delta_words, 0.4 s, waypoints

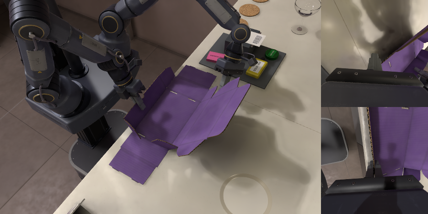R -162 898 696, 33 92 -22, 77 -40 -49, 3. L 151 905 756, -31 81 -49, -76 -52 -38, 0. Base. Camera 940, -8 79 61, 100 10 0

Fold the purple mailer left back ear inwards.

R right 0 tipaway 0 close 3 L left 49 up 8 away 16 tipaway 1 ccw 6 tipright 1 B500500500
